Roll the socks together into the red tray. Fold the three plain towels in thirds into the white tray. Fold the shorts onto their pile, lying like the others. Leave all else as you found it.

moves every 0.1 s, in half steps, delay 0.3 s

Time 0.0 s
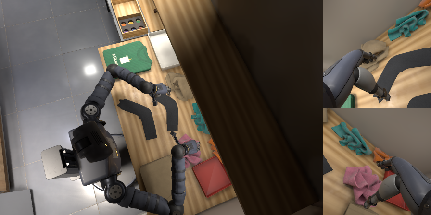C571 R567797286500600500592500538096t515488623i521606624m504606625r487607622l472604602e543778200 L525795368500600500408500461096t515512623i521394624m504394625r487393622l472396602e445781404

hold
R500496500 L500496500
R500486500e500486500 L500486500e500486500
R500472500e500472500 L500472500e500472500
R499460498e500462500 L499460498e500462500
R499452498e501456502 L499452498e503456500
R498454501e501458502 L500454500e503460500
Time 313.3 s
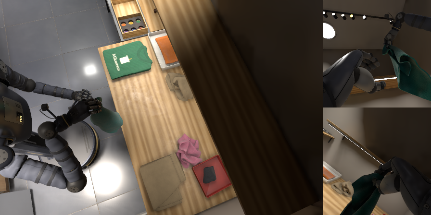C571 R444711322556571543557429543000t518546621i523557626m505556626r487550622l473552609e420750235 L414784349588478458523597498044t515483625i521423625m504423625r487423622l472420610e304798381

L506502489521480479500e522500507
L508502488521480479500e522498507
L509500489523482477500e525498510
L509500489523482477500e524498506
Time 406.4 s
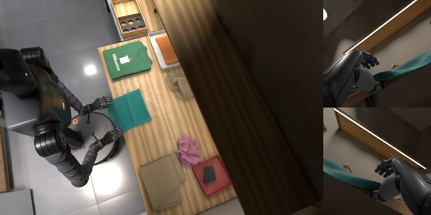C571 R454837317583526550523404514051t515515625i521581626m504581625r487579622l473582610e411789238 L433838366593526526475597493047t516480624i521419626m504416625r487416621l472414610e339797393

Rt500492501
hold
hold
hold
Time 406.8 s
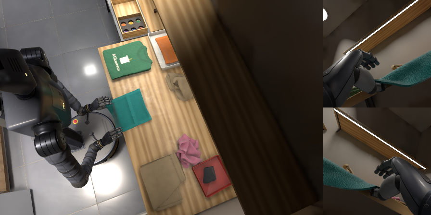C571 R453836316583526550523404514042t515520624i521577626m504579625r487576622l473579609e411788237 L431837365593526526475597493052t515487625i521419626m504419625r487419621l472418610e337796393

hold
R497502500t500504500i500498500m500499500r500494500l500493500 L499500498t500496500i500502500m500501500r500506500l500505500
R497504500t500512498i500494499m500496499 L497502500t501485498i500508499m500504499
R497504500t500503500i500498500m500499500r500495500l500495500 L497504500t500495500i500505500m500505500
R499504498t501514498i500492499m500495499r500496500l500497500 L497506500t500497500i500505500m500504500r500504500l500503500
R499504498t500499501i500497500m500497500r500498500 L499506498t499501501i500503500m500504501l500503500
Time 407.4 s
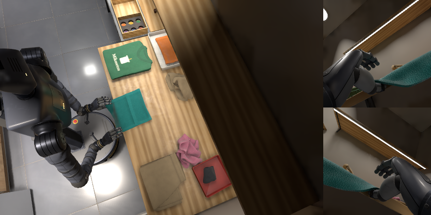C571 R453837316583526550523404514044t515518624i521577626m504578626r487576622l473577609e411788237 L431837365593526526475597493049t515485624i521421626m504420625r487422621l472420610e337796393

R499506498t500502501i500496500m500495500r500496500l500496500 L499504498t499497500i500505500m500504500r500505500l500504500
Ri500498500m500496500 L499504498m500505500l500504500
R499504498t500503500i500496500m500495500r500495500l500496500 L499504498t500496500i500505500m500505500r500505500l500504500
R497504500i500496500m500495500r500497500l500497500 L499504498t500496500m500505500l500504500
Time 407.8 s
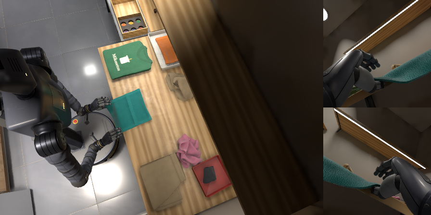C571 R453838316583526550523404514030t516526624i521570625m504573625r487571622l473573609e411789238 L430838365593526526475597493037t515479624i521428625m504426625r487427621l472425610e338797393

R498506501t500504499i500496500m500496500r500496500l500495500 L497504500t500496500i500505500m500505500r500505500l500505500e496500493
R500506500t500503500i500496500m500495500 L497504500t500496500m500505500l500504500
R499504498t500509498i500496499m500498499r500496500l500496500 L497504500t500496499m500501499r500505500l500506500
Rt502521493i500490497m500495498r500497500l500497500 Lt502482495i500509497m500504498r500505500l500506500
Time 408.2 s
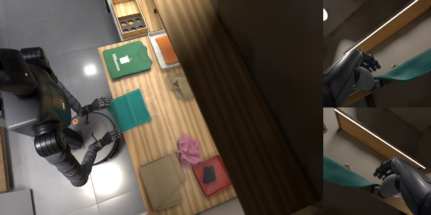C571 R452839316583526550523404514024t515528624i521566625m504567625r487566622l473569609e410789238 L430839364593526526475597493027t515474624i521433625m504432625r487433621l472430610e338797392

R498502501t499502500i500497500m500496500r500496500l500496500 L499502498t500496500i500505500m500504500
R498504501t499496502m500497501 L499504498m500503501
R499504498t499494503i500500501m500498501r500496500l500496500 L497504500t499504502i500501501m500503501r500503500l500503500
R499504498t500500502i500498501m500496501 L498504501t500499501i500503500m500504500r500503500
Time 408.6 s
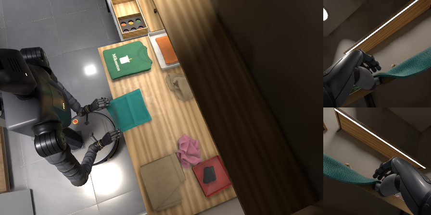C571 R452839316583526550523404514003t516542621i521558623m504562624r487562622l473564609e410789239 L430839364593526526475597493010t516463622i521440624m504436624r487439621l472437610e338797391

Rt500503501i500497501r500494500l500494500 L497504500t500497500i500505500m500505500r500505500l500506500
R498504501t500504500i500496500m500495500r500494500l500494500 L499504498t500496500m500505500r500505500l501506500
Rt500506500i500494500m500494500r500494500l500494500 Lt500496500i500505500m500505500r500505500l501506500
R500502500t500505500i500494500m500494500r500494500l500494500 Lt500496500i500505500m500505500r500505500l500506500
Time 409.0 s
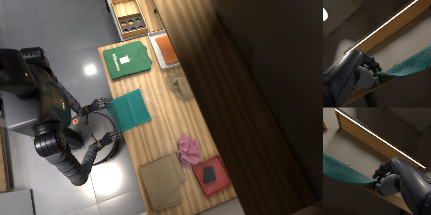C571 R452840316583526550523404514007t515536625i521558625m504558626r487557622l473559609e410790239 L429840364593526526475597493008t515465624i521443625m504441625r487442621l472440610e338797391

Rt500506500i500494500m500494500r500495500l500495500 Lt500495500i500506499m500505500r500505500l500506499
Rt500508499i500492498m500493499 Lt500494500i500507499m500506500r500505500
Rt501511497m500496498 Lt500497499m500507499
Rt503529488i498483493m501491495 Lt501487496i499508497m501505497
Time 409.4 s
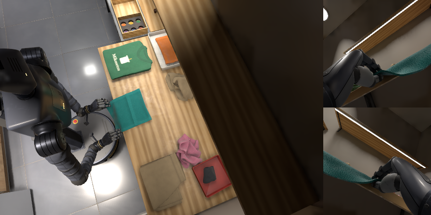C571 R452841316583526550523404514000t515538626i521554627m504553626r487550622l473551610e410790240 L429841364593526526475597493002t515464625i521447626m504446626r487449622l472448610e338797391

Rt505544477i497476488m502487492 Lt503469487i498516493m501510494r500501500
Rt506548472i497473486m502486492 Lt505455477i497523489m501513492
L499500498t506452473i497524488m501515492
hold
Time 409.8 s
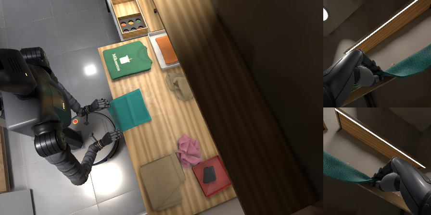C571 R452841316583526550523404514000t515539626i521552626m503551626r487547622l473549610e410790240 L429841364593526526475597493001t515465626i521450625m504447627r487453622l472451609e338797391

Lt506453473i496524487m503516491
hold
hold
hold
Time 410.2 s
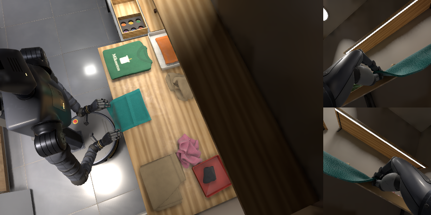C571 R452841316583526550523404514000t515541625i521553626m502548625r487547622l473549610e410790240 L429841364593526526475597493000t516462625i522450625m507447627r487453622l472451609e338797390

hold
R502494499498500504500 L501494502500500506500
R503486500495498510500 L504486502498500510500
R507478502492498515500 L507476505496500517500
R508470503487496519500 L508468506493498522500
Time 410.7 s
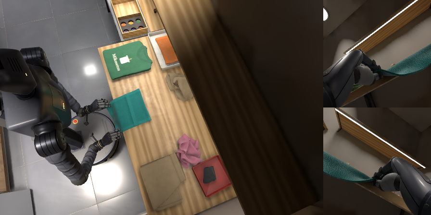C571 R452841316583526550523404514000t515541625i521553626m502548625r487547622l473549610e410790240 L429841364593526526475597493000t516461625i522449626m506446627r487453622l472451609e338797390

R511464504486496523500 L512464508494498527500
R512464505484496524500 L515462508492500528500
R517464507483496526500 L516462510491500529500i496527486
R519464507484496527500 L516464510492500531500e459482499
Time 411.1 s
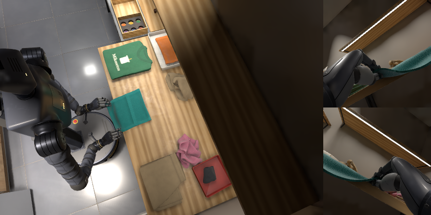C571 R453838316580535549530406518000t515542625i521553626m502548625r487547622l473549610e412785232 L430838365590535525466594491000t516460625i522448626m506446627r487453622l472451609e332794395

R519464510485498526500 L521464511494502529500e463484488
R522464510484500524500 L523464511492502528500
R523466511483500526500i497472486 L523466511491502529500
R526468515483498526500 L525468513492502531500
